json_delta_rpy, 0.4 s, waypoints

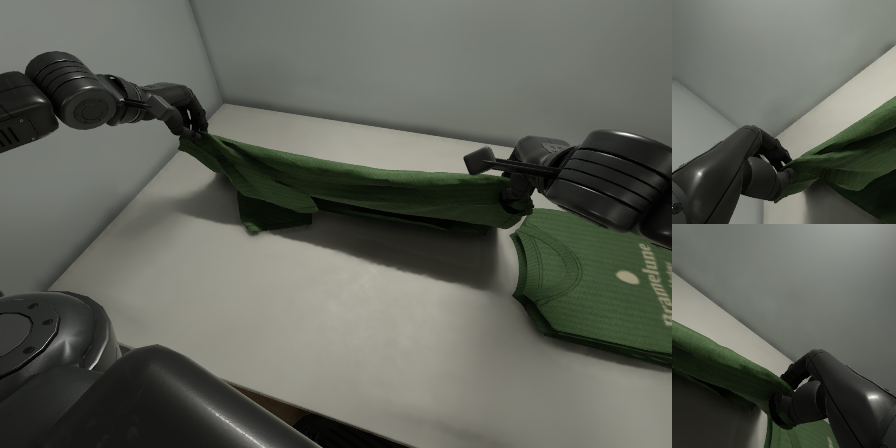R 515 -26 198, 25 5 -97, 95 19 25, 1, tips 16 42 123, 21 58 126, 4 58 126, -13 51 122, -27 53 109. L 408 534 193, 24 5 -97, -95 -19 -25, 0, tips 17 -42 122, 22 -58 126, 4 -57 125, -12 -52 122, -28 -54 109. Base. Head 29 49. Camera 87 40 557, 54 31 -78, 48 -88 -3

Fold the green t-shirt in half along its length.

{"right": {"position": {"x": -14.8, "y": -3.0, "z": -4.2}, "rotation": {"roll": -0.3, "pitch": 0.2, "yaw": 0.0}, "grip": 0.00, "thumb": {"thumb_x": 2.0, "thumb_y": 21.9, "thumb_z": -10.0}, "index": {"index_x": -1.2, "index_y": -15.9, "index_z": -6.3}, "middle": {"middle_x": 0.4, "middle_y": -7.9, "middle_z": -3.9}, "ring": {"ring_x": 0.1, "ring_y": -0.5, "ring_z": -0.2}, "little": {"little_x": 0.1, "little_y": 0.9, "little_z": 0.0}}, "left": {"position": {"x": -15.5, "y": -2.8, "z": -4.3}, "rotation": {"roll": -0.1, "pitch": 0.3, "yaw": -0.1}, "thumb": {"thumb_x": 0.4, "thumb_y": -19.2, "thumb_z": -9.1}, "index": {"index_x": -2.2, "index_y": 14.1, "index_z": -5.3}, "middle": {"middle_x": 0.4, "middle_y": 6.6, "middle_z": -3.1}, "ring": {"ring_x": -0.8, "ring_y": -0.7, "ring_z": -0.4}, "little": {"little_x": 0.1, "little_y": 0.0, "little_z": 0.0}}, "base": {"forward": -0.3, "left": 0.0, "turn_left": 0.0}}
